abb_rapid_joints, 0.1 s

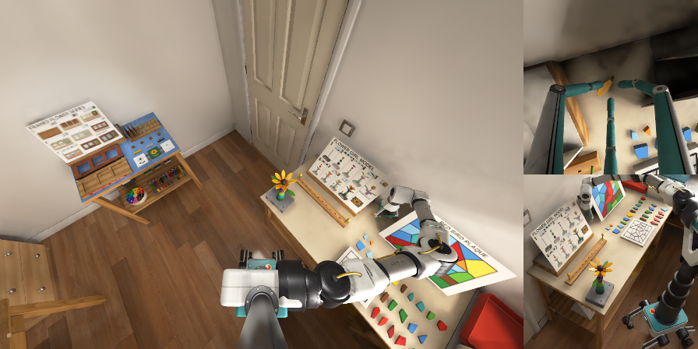R joints 76 81 -104 57 -90 62 -15, 394 -759 56, -5 -21 -98, -99 9 4, 34, tips 0 -23 200, 20 11 199, -21 12 199. Torso joints 417. Base. Camera 50 -13 1155, 49 1 -87, 2 -100 -1
MoveAbsJ [75.5,80.9,-103.9,57.1,-89.7,62.4,-15.3], vmax, fine, tool0;
g_MoveTo 34.1;
Set_thumb [0.0,-23.4,199.5];
Set_index [20.1,11.5,199.2];
Set_middle [-20.7,11.9,199.2];
Set_torso [416.8];
Set_base [0.0,0.0,0.0];

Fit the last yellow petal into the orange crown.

MoveAbsJ [72.8,79.0,-104.5,54.5,-87.5,59.7,-16.1], vmax, fine, tool0;
g_MoveTo 34.5;
Set_thumb [0.0,-23.3,199.6];
Set_index [20.5,11.6,199.3];
Set_middle [-20.9,12.1,199.2];
Set_base [-0.1,0.0,0.0];
